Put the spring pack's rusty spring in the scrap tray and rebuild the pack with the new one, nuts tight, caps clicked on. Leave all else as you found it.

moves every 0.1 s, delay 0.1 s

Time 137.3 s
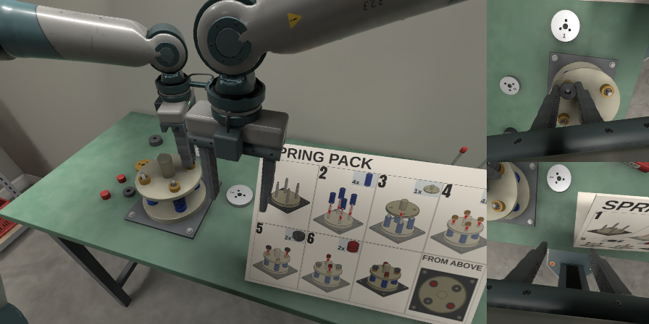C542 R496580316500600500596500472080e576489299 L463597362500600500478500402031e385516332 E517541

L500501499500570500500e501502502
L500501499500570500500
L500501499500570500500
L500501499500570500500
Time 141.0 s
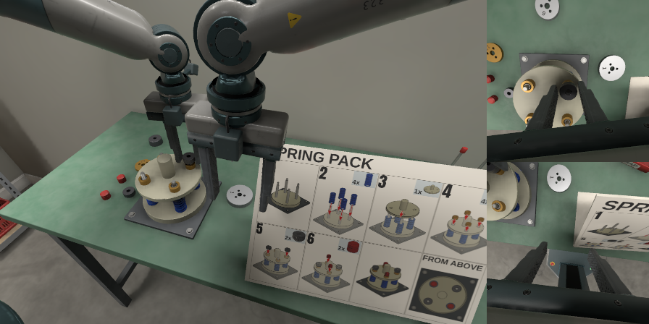C542 R496581316500600500596500472080e576489299 L463598362500600500600500509040e398491324 E517541

L500499498500428500500
L500498499501429500500e522479492
L500499499501433500500e517485495
L500499499500452500500
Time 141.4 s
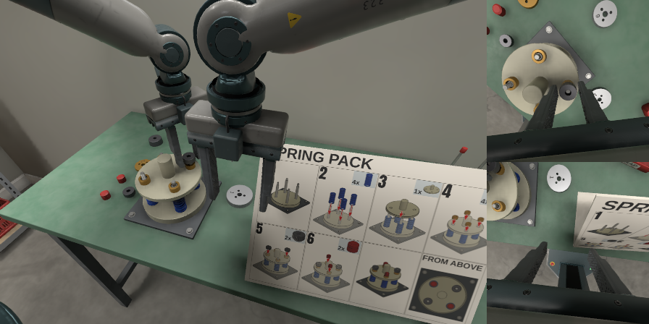C542 R496580316500600500596500472080e576489299 L463598363500600500569500573040e403484322 E517541

L500499499500473500500
hold
L501499499500498500460
L501499498
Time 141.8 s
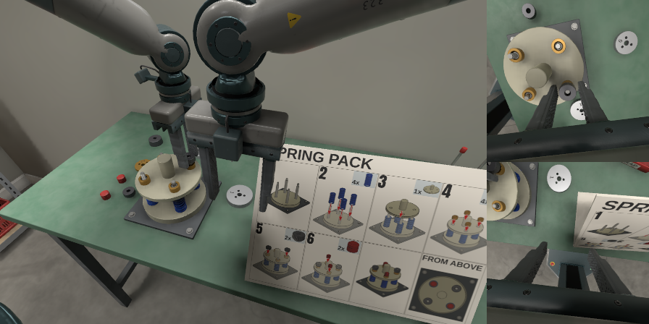C542 R496581316500600500596500472080e576489299 L462598363500600500532500595040e406482321 E517541

hold
hold
L502499499500504500500e495507504
L502499498500523500500e474528512
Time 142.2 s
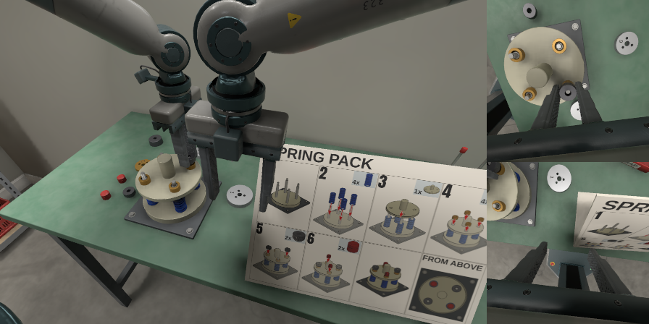C542 R496581316500600500596500472080e576489299 L462598363500600500533500594030e406482321 E517541

L502499498500545500500e457551520
L502499499500562499500e457555521
L501499498500569499500
L501499498500571499500
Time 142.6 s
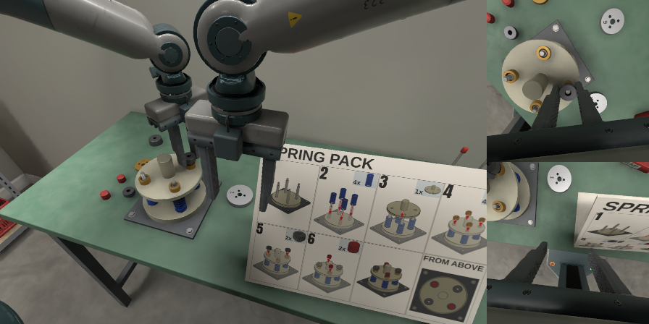C542 R496580316500600500596500472080e576489299 L463598362500600500579500561030e394496325 E517541

L501499498500571500500e486525509
L501499498500570500500
L501499498499570500500
L500499497500570500500
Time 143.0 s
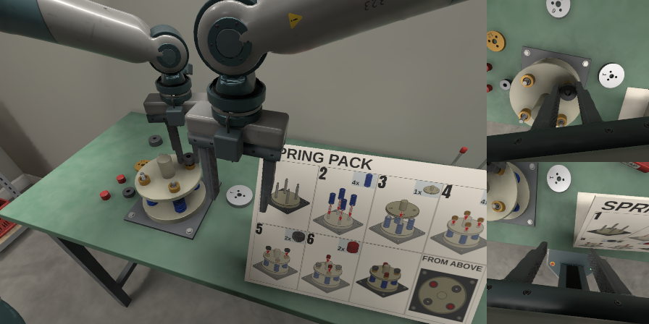C542 R496581316500600500596500472080e576489299 L463598363500600501599500485030e390503328 E517541

L500499497500570500500
L499499498500571500500
L499499498500571501500
L499499498500571501500
